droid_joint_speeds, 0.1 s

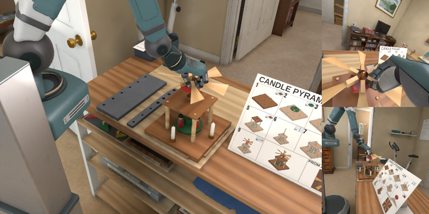R joints 46 28 135 -25 26, 408 -319 255, 28 9 -96, 39 -92 3, 7, tips 15 36 125, 24 58 126, 6 59 125. Torso joints 810. Base. Camera -418 -545 843, 72 30 -63, 38 -92 -1

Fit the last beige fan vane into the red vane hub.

[0.01, -0.01, 0.12, -0.21, 0.34, 1.00, -0.005, -0.016, 0.005, 0.000, 0.000, 0.000, 0.000, 0.000, 0.000, 0.000, 0.000, 0.000, 0.00]
